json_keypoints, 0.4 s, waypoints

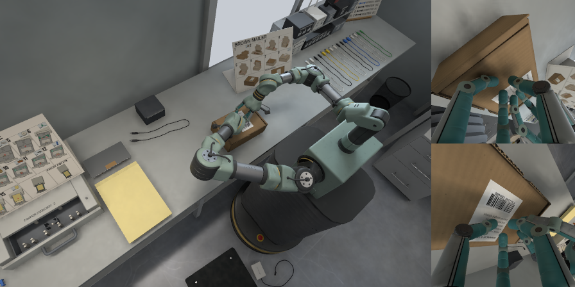R 462 88 106, -1 50 -86, 2 86 50, 22, tips 0 -20 147, 16 9 147, -16 9 147. L 448 152 102, 28 -41 -87, 95 -1 31, 21, tips 0 19 147, 15 -9 146, -17 -10 147. Base. Camera 37 757 1190, 31 -38 -87, -61 -78 12
{"right": {"points": [463.2, 27.8, 209.7, 461.3, 69.9, 95.4, 462.4, 106.5, 116.6], "thumb": [0.0, -19.9, 146.7], "index": [16.2, 9.1, 146.8], "middle": [-16.4, 9.4, 146.9]}, "left": {"points": [414.9, 201.2, 206.0, 467.8, 152.0, 108.0, 428.6, 152.6, 95.2], "thumb": [0.0, 18.9, 146.8], "index": [14.9, -9.1, 145.8], "middle": [-17.0, -9.7, 147.0]}, "base": [0.0, 0.0, 0.000]}

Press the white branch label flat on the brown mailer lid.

{"right": {"points": [440.5, 29.3, 204.7, 440.6, 67.8, 88.5, 441.3, 110.2, 112.8], "thumb": [0.0, -29.0, 149.9], "index": [16.9, 9.2, 147.2], "middle": [-16.8, 9.5, 147.0]}, "left": {"points": [415.8, 201.1, 204.6, 470.9, 151.9, 107.4, 427.3, 152.5, 93.2], "thumb": [0.0, 18.8, 146.8], "index": [21.9, -11.1, 148.8], "middle": [-17.1, -9.9, 147.0]}, "base": [0.3, 0.0, 0.000]}
